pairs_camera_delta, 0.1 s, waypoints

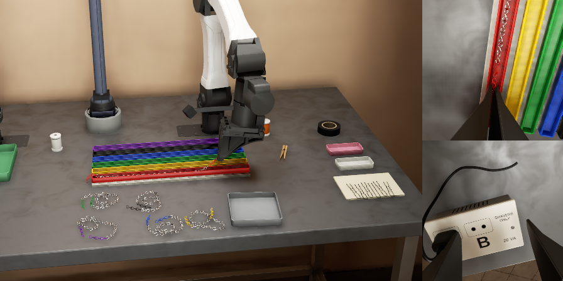R -540 61 1356, 5 85 53, 99 -9 5, 75. L 22 37 1532, -10 92 38, -8 -39 92, 4. Camera 1650, 0 -89 -47

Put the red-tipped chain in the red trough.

L: position x=+13 y=+8 z=+6 rotation rx=-1.9 ry=-0.3 rz=+1.1 grip=-4
